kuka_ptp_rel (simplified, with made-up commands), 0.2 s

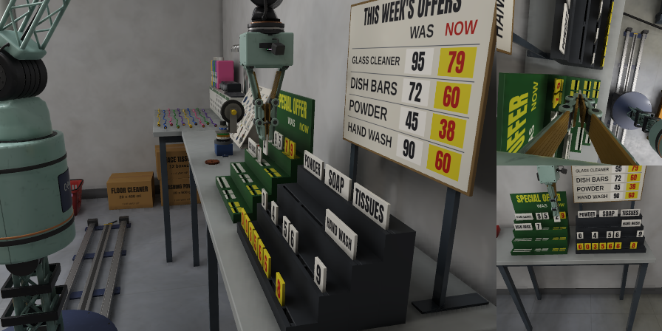R joints 24 32 106 -2 41 -112, 699 -300 1057, 0 -2 -100, -100 1 0, 4. Torso joints 166. Camera 430 -1290 1245, 21 94 -26, 98 -22 0

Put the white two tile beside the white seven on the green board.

PTP_REL {A1 -3.34, A2 -0.61, A3 0.96, A4 -0.02, A5 -0.33, A6 3.35}
GRIP(0.0)
